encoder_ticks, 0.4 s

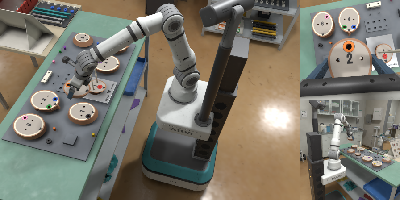R joints -38 14 98 -20 51 53, 533 299 253, 40 -3 -92, -7 -100 0, 105. Torso joints 415. Base. Camera 4 1051 1293, 14 -59 -79, -96 -26 3
1610,2208,3167,1817,2632,2652,105,415,0,0,2048

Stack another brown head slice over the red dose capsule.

1720,2111,3215,1872,2639,2487,94,415,0,0,2048
